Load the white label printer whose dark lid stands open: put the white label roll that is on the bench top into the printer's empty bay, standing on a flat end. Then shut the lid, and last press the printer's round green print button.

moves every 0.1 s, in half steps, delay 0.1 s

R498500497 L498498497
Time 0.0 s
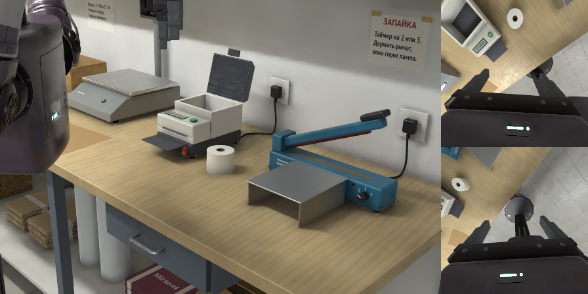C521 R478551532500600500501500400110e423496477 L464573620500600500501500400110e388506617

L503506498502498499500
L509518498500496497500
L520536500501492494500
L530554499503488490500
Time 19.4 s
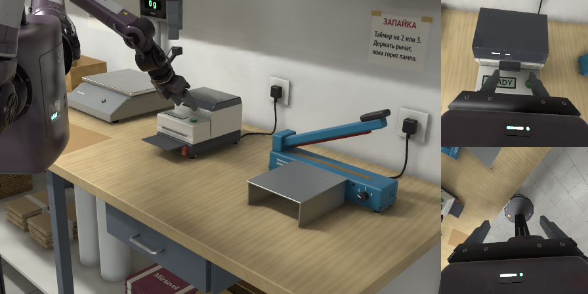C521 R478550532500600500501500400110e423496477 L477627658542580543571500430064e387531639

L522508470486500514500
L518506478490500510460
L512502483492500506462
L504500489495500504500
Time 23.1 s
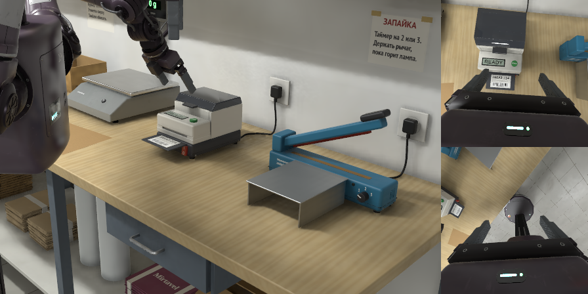C521 R478551532500600500501500400110e423496477 L471607641539583540571500429110e376529634

hold
hold
hold
hold
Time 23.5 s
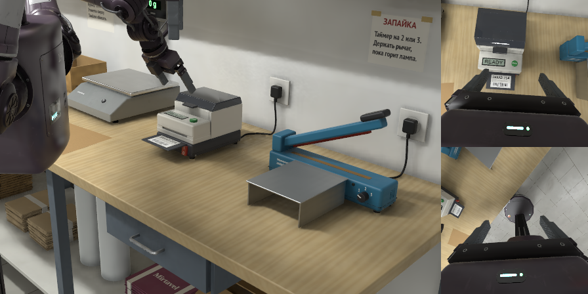C521 R478551532500600500501500400110e423496477 L471607641539583540571500429110e376529634

L498498497
hold
hold
hold
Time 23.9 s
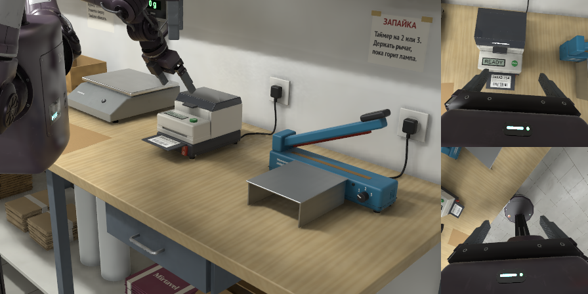C521 R478551532500600500501500400110e423496477 L471607641539583540571500429110e376529634

done
